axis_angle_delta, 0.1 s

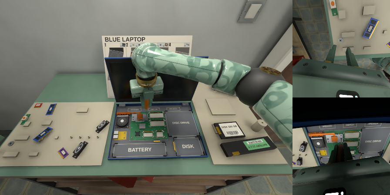R 485 -6 103, -1 0 -100, 19 -98 0, 16. L 363 531 82, 0 0 -100, -30 -95 0, 32. Base. Head -1 47. Camera 151 -1 507, 68 -1 -73, -1 -100 0

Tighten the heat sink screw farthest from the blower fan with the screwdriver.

right position: -0.1 -0.1 -0.1; rotation: 0.00 0.00 -1.00 27.5; gripper: 1.0
left position: 0.0 0.0 0.0
base: 0.0 0.0 0.0
head: -0.1 0.1
